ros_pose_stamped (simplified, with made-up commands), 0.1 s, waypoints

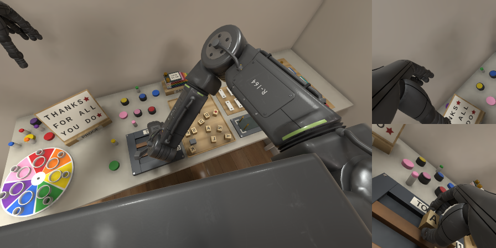R 391 65 36, 18 10 -98, 98 10 19, 22, tips 13 21 104, 20 56 105, 5 56 105, -8 36 47, -18 35 43. L 482 261 393, 0 0 -100, -100 0 0, 81, tips 13 10 103, 18 -89 104, 3 -90 105, -11 -90 102, -24 -88 86. Base. Head -13 61. Camera 117 -12 590, 47 -11 -88, -22 -98 0
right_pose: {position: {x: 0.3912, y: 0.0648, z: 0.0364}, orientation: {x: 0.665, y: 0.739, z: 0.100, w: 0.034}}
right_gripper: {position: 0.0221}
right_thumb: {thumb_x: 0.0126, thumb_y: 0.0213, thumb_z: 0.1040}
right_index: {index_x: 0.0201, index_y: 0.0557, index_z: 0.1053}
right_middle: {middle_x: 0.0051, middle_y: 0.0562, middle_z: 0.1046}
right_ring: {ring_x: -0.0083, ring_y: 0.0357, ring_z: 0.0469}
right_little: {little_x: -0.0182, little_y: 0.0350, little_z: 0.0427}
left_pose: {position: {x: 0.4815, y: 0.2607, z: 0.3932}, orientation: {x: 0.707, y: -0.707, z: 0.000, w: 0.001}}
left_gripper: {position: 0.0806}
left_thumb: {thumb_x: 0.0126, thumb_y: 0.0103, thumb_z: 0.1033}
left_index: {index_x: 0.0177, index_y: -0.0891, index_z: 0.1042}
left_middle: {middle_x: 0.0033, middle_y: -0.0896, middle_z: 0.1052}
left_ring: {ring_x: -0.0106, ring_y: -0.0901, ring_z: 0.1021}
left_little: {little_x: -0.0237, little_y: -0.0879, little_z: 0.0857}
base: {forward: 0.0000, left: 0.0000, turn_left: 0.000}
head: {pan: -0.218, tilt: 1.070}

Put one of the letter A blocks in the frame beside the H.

right_pose: {position: {x: 0.3904, y: 0.0722, z: 0.0368}, orientation: {x: 0.668, y: 0.737, z: 0.100, w: 0.040}}
right_gripper: {position: 0.0070}
right_thumb: {thumb_x: 0.0137, thumb_y: 0.0327, thumb_z: 0.1009}
right_index: {index_x: 0.0192, index_y: 0.0490, index_z: 0.1035}
right_middle: {middle_x: 0.0055, middle_y: 0.0514, middle_z: 0.1037}
right_ring: {ring_x: -0.0084, ring_y: 0.0358, ring_z: 0.0466}
right_little: {little_x: -0.0179, little_y: 0.0351, little_z: 0.0427}
left_pose: {position: {x: 0.4818, y: 0.2611, z: 0.3929}, orientation: {x: 0.707, y: -0.707, z: 0.000, w: 0.000}}
base: {forward: 0.0003, left: 0.0003, turn_left: 0.000}
head: {pan: -0.206, tilt: 1.061}
